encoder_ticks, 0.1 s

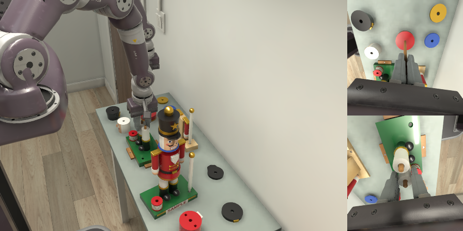R joints -30 47 50 69 36 12 -95, 381 30 105, 0 14 -99, -100 0 0, 28. L joints 1 38 49 69 -2 24 -98, 465 199 167, 1 1 -100, 99 -15 0, 7. Torso joints 923. Base. Camera 116 -797 780, 34 73 -59, 91 -42 1
1705,2585,2613,2832,2456,2190,970,28,2058,2485,2601,2830,2028,2319,936,7,923,0,0,2048

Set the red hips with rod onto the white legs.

1705,2588,2611,2831,2455,2190,971,41,2058,2484,2602,2831,2028,2316,936,0,923,0,0,2048
